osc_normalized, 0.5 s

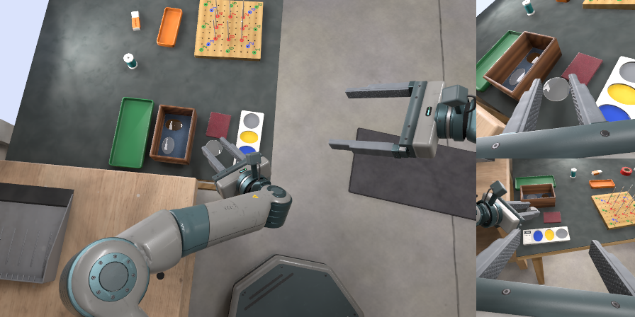R 509 -330 268, 63 47 -62, 56 -83 -7, 110. L 660 -100 68, 82 5 -57, -6 -99 -16, 43. Camera 438 -23 875, 20 -13 -97, -56 -83 0

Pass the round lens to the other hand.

[0.216, 0.377, -0.093, 0.019, 0.103, 0.073, -0.50, 0.025, 0.100, 0.138, 0.309, -0.010, -0.381, 0.40]
